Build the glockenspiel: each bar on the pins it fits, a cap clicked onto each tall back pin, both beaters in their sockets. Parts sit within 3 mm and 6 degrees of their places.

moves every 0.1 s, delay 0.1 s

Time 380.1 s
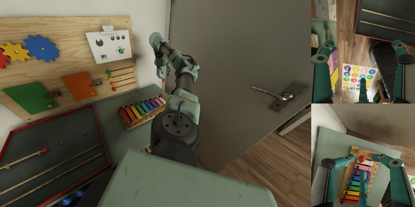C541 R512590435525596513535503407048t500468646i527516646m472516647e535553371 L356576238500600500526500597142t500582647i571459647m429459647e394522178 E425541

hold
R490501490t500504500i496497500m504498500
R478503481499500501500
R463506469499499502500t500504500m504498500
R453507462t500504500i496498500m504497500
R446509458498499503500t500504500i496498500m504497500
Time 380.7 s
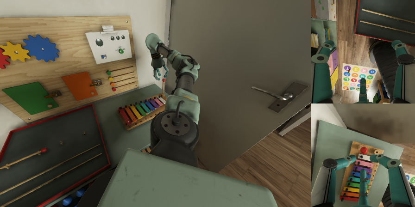C541 R503592428524596513536503407038t500473646i523513646m476514647e536553370 L356576238500600500526500597142t500582647i571459647m429459647e394522178 E425541

R444509456498500503500t500504500m504498500
R444510456498500503500i497498499m504498499
R444509456498500503500t500507498i490494496m510495496
R444510456498500503500t500502500i497498499m504498499
R444509456498500503500t500507498i491495497m509495497
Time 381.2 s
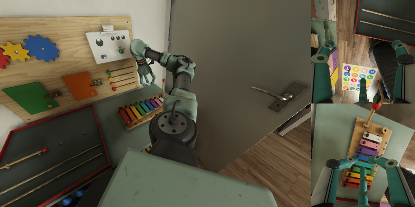C541 R479597410520597511536503407021t500480645i515509644m485509644e529553372 L356576238500600500526500597142t500582647i571459647m429459647e394522178 E425541

R444509456498500503500t500497501i505503502m495503502
R444509456498500503500t500497501m495503502
R444509456498500503500e460502505 Le500500503
R444510456498499503500
R444509456499499503500
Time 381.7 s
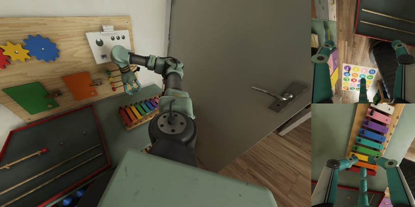C541 R456602393517598508536502407029t500477646i519511646m481511646e515554375 L356576238500600500526500597142t500582647i571459647m429459647e394521178 E425541

R445509456499499503500
R445509456499500503500
R445509457498500503500
R444510457498500503500
R444510457498500503500
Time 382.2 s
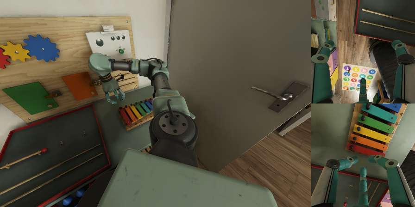C541 R433606375513599506537501407030t500477646i520511646m480511646e495556374 L356576238500600500526500597142t500582647i571459647m429459647e394521179 E425541

R444510456499500503500
R444509456499500503500
R445509456499499503500
R445509456499499503500
R445509456499499503500
